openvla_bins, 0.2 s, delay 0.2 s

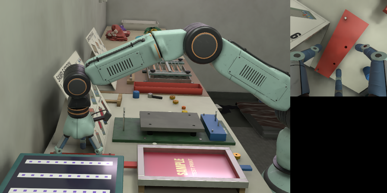R -193 180 1139, -4 88 46, 3 47 -88, 96, tips 0 -55 146, 48 28 147, -48 28 147. Base. Camera 561, 5 -95 -30

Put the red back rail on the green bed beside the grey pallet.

128 130 129 128 128 128 146 128 130 128 125 127 128 130 126 128 128 128 128
